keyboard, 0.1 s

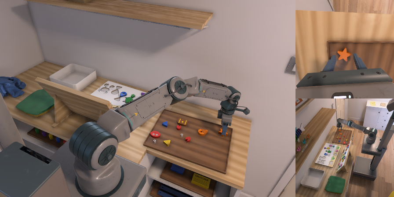R 437 816 839, 7 100 -3, -31 0 -95, 56. Base. Camera 861, 1 59 80, 100 -2 0

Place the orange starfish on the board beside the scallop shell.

> d1 f5
